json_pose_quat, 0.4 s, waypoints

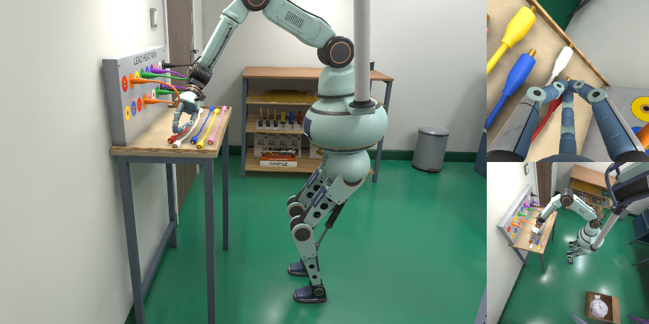R 562 251 872, 24 70 -67, 93 3 36, 0, tips 0 -7 149, 4 4 149, -7 4 149. Base. Camera 273 1530 1245, 4 -93 -36, -100 -4 1
{"arm": {"position": [0.562, 0.251, 0.872], "rotation": [0.143, -0.586, -0.702, -0.379], "gripper": 0.000, "thumb": [0.000, -0.007, 0.149], "index": [0.004, 0.004, 0.149], "middle": [-0.007, 0.004, 0.149]}, "base": [0.000, 0.000, 0.000]}

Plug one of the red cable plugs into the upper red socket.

{"arm": {"rotation": [0.143, -0.586, -0.702, -0.378], "gripper": 0.046, "thumb": [0.000, 0.023, 0.127], "index": [-0.032, -0.018, 0.115], "middle": [0.029, -0.017, 0.116]}}
